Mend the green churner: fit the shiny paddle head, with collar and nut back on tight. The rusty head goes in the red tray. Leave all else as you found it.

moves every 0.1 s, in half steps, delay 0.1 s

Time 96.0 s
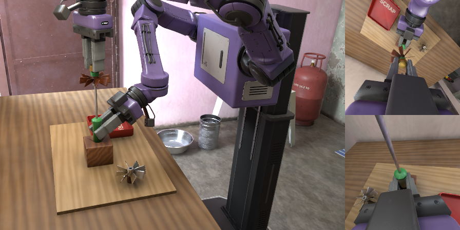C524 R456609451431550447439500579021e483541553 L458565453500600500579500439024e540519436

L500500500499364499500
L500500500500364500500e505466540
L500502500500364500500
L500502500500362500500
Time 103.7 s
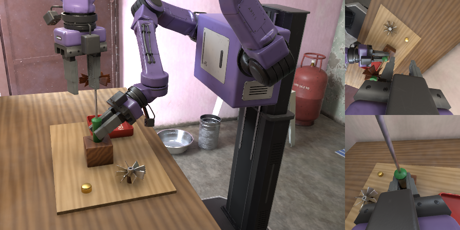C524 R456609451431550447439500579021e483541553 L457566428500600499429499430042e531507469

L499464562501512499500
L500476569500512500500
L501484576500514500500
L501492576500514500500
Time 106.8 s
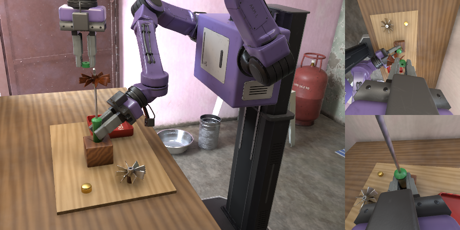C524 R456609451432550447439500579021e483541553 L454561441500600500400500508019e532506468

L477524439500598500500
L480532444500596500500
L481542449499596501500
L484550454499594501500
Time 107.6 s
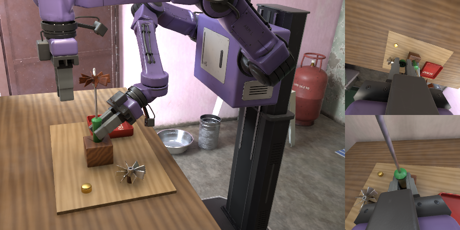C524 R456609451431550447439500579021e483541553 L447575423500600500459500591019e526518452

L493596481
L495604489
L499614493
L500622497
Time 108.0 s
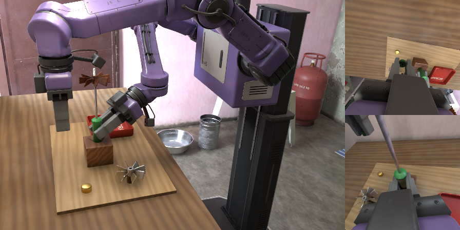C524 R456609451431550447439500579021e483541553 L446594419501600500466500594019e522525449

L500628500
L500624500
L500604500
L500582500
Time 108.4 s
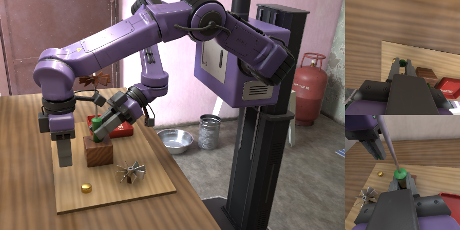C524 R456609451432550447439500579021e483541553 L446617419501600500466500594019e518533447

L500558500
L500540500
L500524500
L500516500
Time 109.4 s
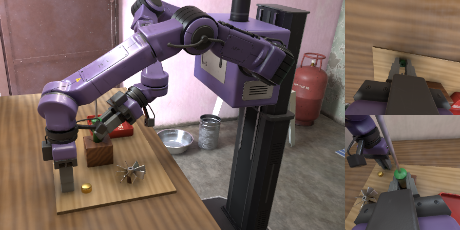C524 R456609451431550447439500579021e483541553 L446629419500600500466500594019e516537447

L500500500500500500540
L500500500500500500540
L500500500500500500535
hold
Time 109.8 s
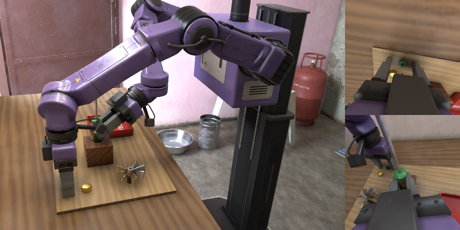C524 R456609451431550447439500579021e483541553 L446629419500600500466500594067e516537447

hold
L500492500
L500482500
L500460500
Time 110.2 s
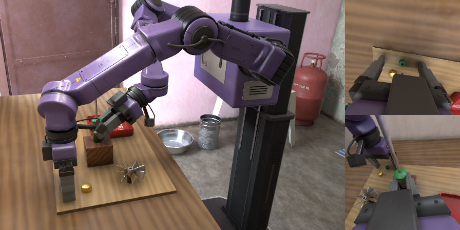C524 R456609451431550447439500579021e483541553 L446628419500600500466500594094e516537447

L500438500
L500412500
L501388501
L501374501
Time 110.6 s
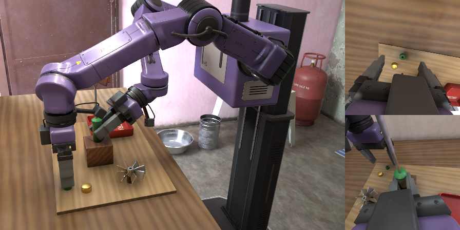C524 R456609451431550447439500579021e483541553 L446614419500600500466500594094e519530448

L501370501
L503376503
L503382506500498500500
L504392513
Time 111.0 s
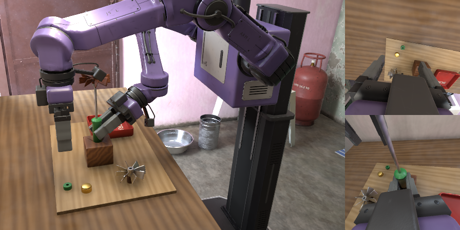C524 R456609451431550447439500579021e483541553 L446594419500600500466500594094e523524449

L505402517
L508412526
L511420531
L512428536
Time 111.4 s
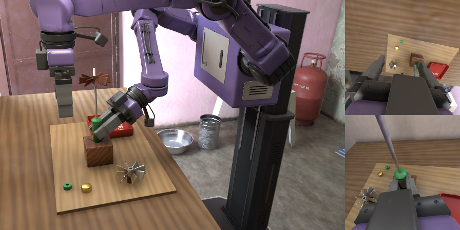C524 R456609451431550447439500579021e483541553 L447576423500600500465500594094e526518452

L516438540
L517450547
L519458554
L520468558
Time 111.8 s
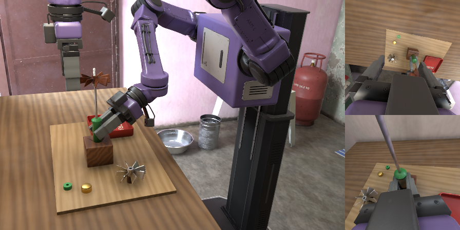C524 R456609451431550447439500579021e483541553 L450564432499600499465500594094e531511457

L521476563e532468522
L524486568
L527494574
L525506570
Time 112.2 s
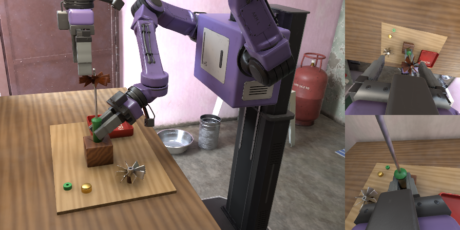C524 R456609451431550447439500579021e483541553 L455561444499600499465500594094e537505462

L520516558
L513532540
L508546523
L504552510
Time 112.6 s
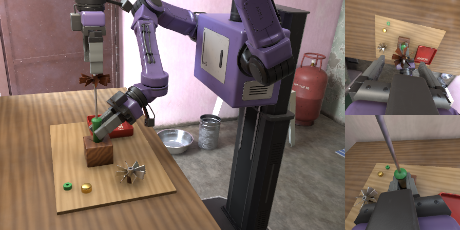C524 R456609451432550447439500579021e483541553 L457566452500600499465500594094e540502466

L501546501
L500534500
L500524500
L500514500
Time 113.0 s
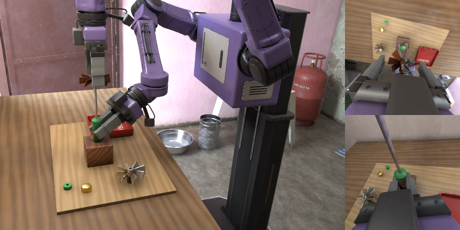C524 R456609451432550447439500579021e483541553 L458573453500600500465500594094e539502465

hold
hold
hold
L500500500500500500478
hold
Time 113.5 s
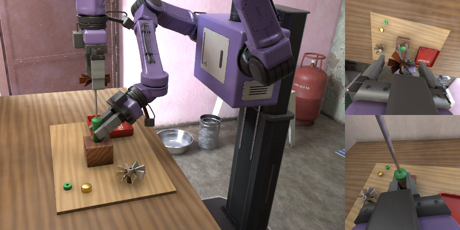C524 R456609451432550447439500579021e483541553 L458574453500600500465500594082e539502465

hold
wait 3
L500488500
L500472500
L500452500
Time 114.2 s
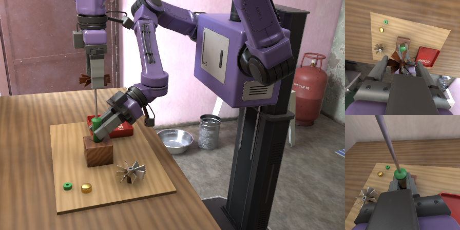C524 R456609451432550447439500579021e483541553 L458573453500600500465500594077e539502465

L500440503500498500500
L500444508500496500500
L500456517500494500500
L498476535500490500500
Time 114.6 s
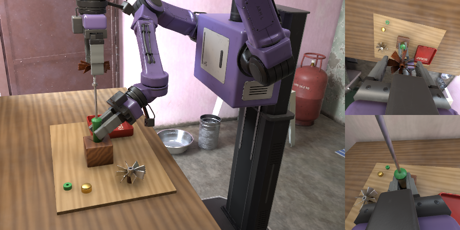C524 R456609451431550447439500579021e483541553 L458564453500600500464500593077e540501466

L496488556500484500500
L494496583500478500500
L494500600501476499500
L493504603501476499500
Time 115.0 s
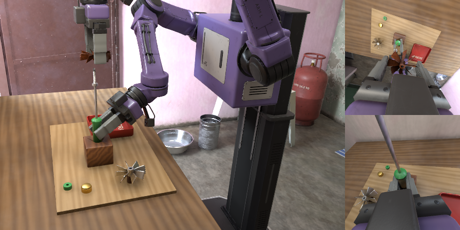C524 R456609451431550447439500579021e483541553 L457561462499600500456500590077e541500472

L494506595501478499500
L494514580501480501500
L496522571501482501500
L497534561500482500500e494504517
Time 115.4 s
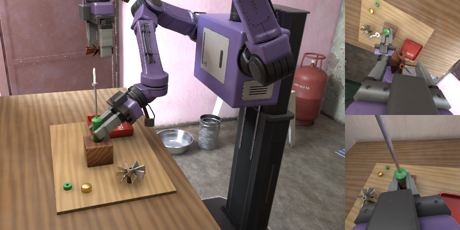C524 R456609451431550447439500579021e483541553 L456562481500600500442500581077e539500483

L496542556500482500500e491506505
L497554549500482500500e486508494
L496562542501482501500e484510498
L498572538501480501500e482512493
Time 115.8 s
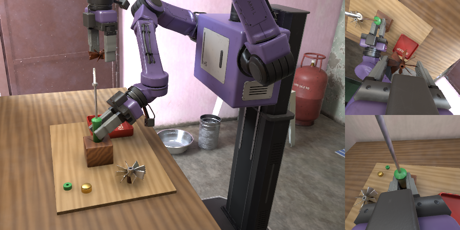C524 R456609451432550447439500579021e483541553 L455570491500600500433500574077e537502484

L498582532500478500500e476514498
L498592524500476500500e473516495
L498602518500476500500e468520498
L498612513501474501500e465526503
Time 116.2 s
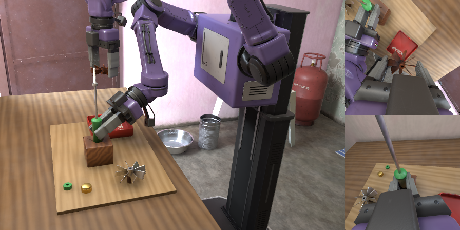C524 R456609451432550447439500579021e483541553 L455583496500600500424500566077e534504483

L500618508501472501500e460530502
L500616503500472500500e459534498
L500606500500474500500e460534499
L501584499500480500500e470530504
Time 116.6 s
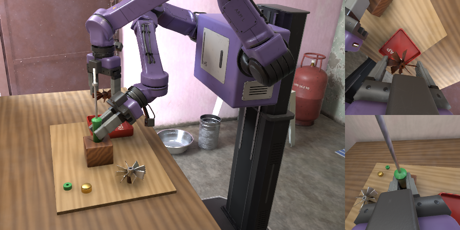C524 R456609451432550447439500579021e483541553 L454607498500600500413500550077e525511483

L500560500501484501500e477522500
L500536500e486514491
L501520501500494500500e490510487
L500510500
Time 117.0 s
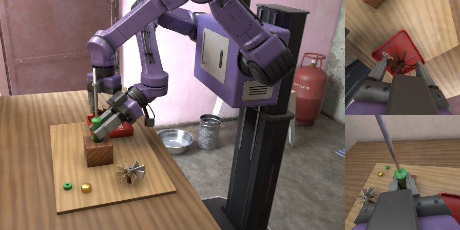C524 R456609451432550447439500579021e483541553 L454618498500600501409500542077e521514482

hold
L500500500
hold
hold
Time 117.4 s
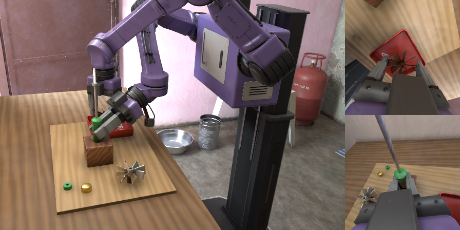C524 R456609451432550447439500579021e483541553 L455619498500600500409500541077e521515482

L507500502
L514504503
L517512503
L513520502
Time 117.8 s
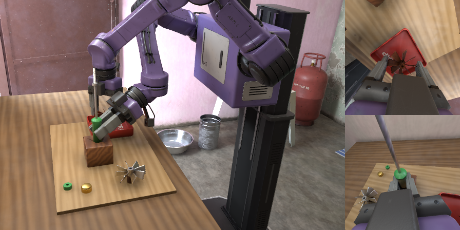C524 R456609451432550447439500579021e483541553 L456619498500600500409500541077e522514482

L507530502
L501536501
L500536500499500501500
L500528500
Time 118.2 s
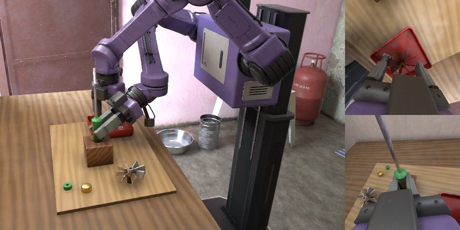C524 R456609451431550447439500579021e483541553 L457624498500600500409500541077e520516483

L500520500
L500514500
hold
hold
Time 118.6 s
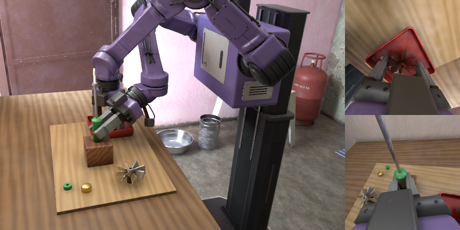C524 R456609451431550447439500579021e483541553 L457628498500600500409500541077e519517484

hold
L500500500500500500510
L500500500500500500509
hold
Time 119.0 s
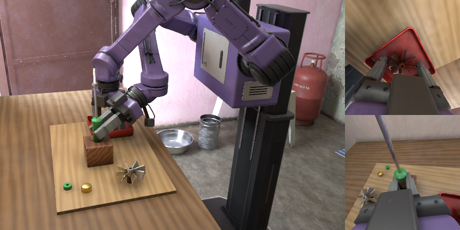C524 R456609451431550447439500579021e483541553 L457628498500600500409500541086e519518484

hold
L501498501
L501488501
L500474500
L499450499
L499426499
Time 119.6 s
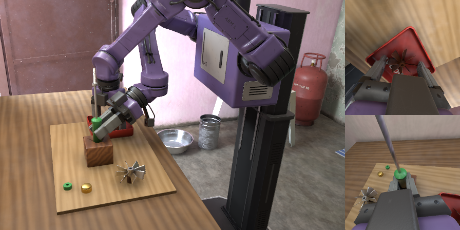C524 R456609451431550447439500579021e483541553 L457626498500600500409500541086e520516484

L501396499
L503376494e551452481
L506362489501498499500
L506360483
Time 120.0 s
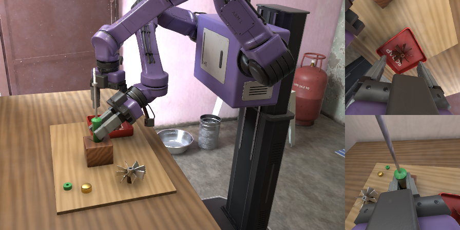C524 R456609451432550447439500579021e483541553 L458607498499600500409499541086e529507481

L508366476
L511378471
L514394462
L515410455
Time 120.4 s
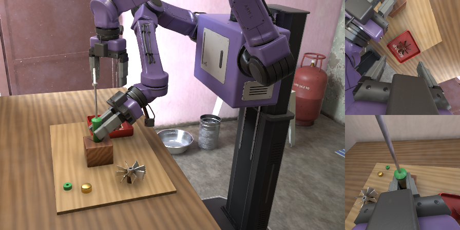C524 R456609451431550447439500579021e483541553 L459583494499600501408499540086e539501477

L518428447500498500500
L521444441
L524464433e533490463
L527478424e531492457
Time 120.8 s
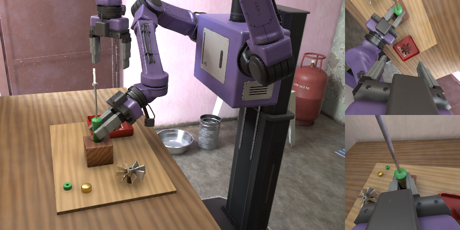C524 R456609451431550447439500579021e483541553 L463570484499600501408499540086e545498472

L533492405e535494450
L539496391499498499500e541496447
L544500378
L545500377
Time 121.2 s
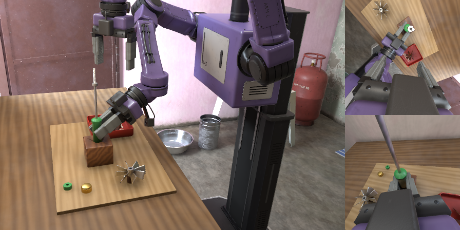C524 R456609451432550447439500579021e483541553 L468568469499600501408499539086e551497465

L542504388
L536508402
L530518419e524510458
L526532428
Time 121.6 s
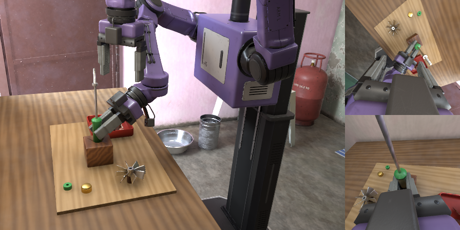C524 R456609451431550447439500579021e483541553 L476569446500600501408499539086e559498454

L521548438500498500500
L520564445
L517582454
L515598461e488522467
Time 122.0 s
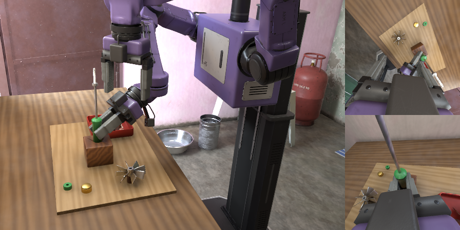C524 R456609451431550447439500579021e483541553 L480578435500600501407499538086e560501448

L512614469e478526466
L509624478499498499500e468530467
L505622485
L503610492
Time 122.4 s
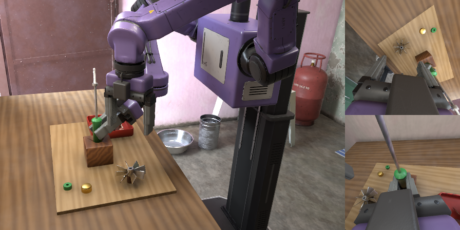C524 R456609451431550447439500579021e483541553 L482599430500600501407500537086e554507442

L502586496
L501562499
L500538500
L500522500
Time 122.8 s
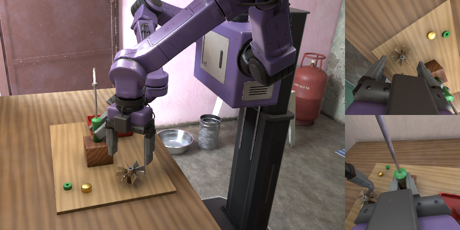C524 R456609451432550447439500579021e483541553 L482614429501600500407500537086e549510440

L500510500
hold
hold
hold
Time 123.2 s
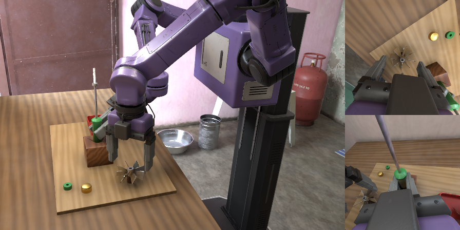C524 R456609451432550447439500579021e483541553 L482617429500600500407500537086e548511440

L499512501500504500508
L499526501499508501500
L501536501e489516486
L500536500e489516486
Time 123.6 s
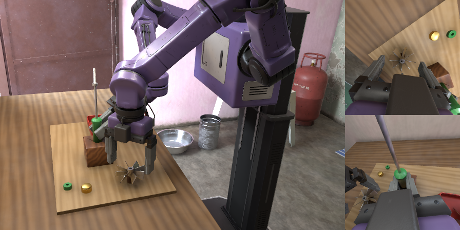C524 R456609451432550447439500579021e483541553 L482620429500600500408500540094e547512439

L501528501501502501500e490514490
L500518500e492508497
L500508500e496504498
L500504500e499502499
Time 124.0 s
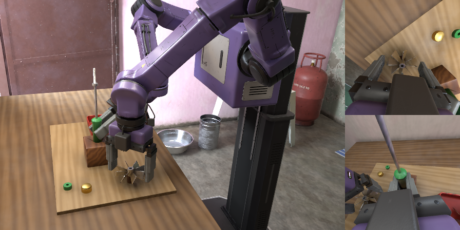C524 R456609451431550447439500579021e483541553 L482624429499600500409499541094e545514437

hold
hold
hold
L500498500500500500478
hold
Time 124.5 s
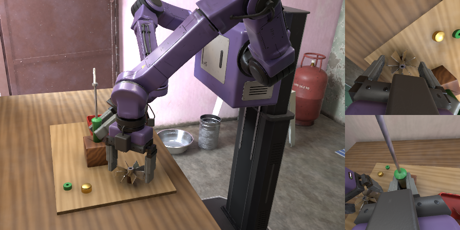C524 R456609451431550447439500579021e483541553 L482624429499600500409499541094e545514437

hold
hold
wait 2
L500488500
L500474500
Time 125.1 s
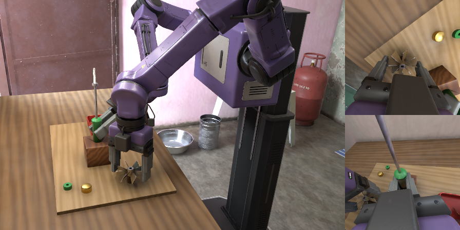C524 R456609451431550447439500579021e483541553 L482624429499600500409499541077e545514437

L500450500500498500500
L500428503499496499500
L499402501499492499500e541468519
L499386501501488499500
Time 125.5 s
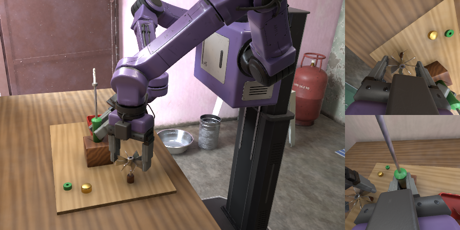C524 R456609451431550447439500579021e483541553 L482612429499600500408500539077e551509440

L499382501501486499500
L499386501501488499500
L496396504499490499500
L491404505500490500500e519480523
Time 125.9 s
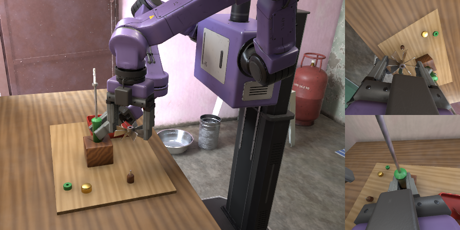C524 R456609451431550447439500579021e483541553 L482591429500600500405500532077e558503445

L490412510500490500500e511484520
L486418511500490500500e505488520
L483426517500492500500
L478432518500492500500
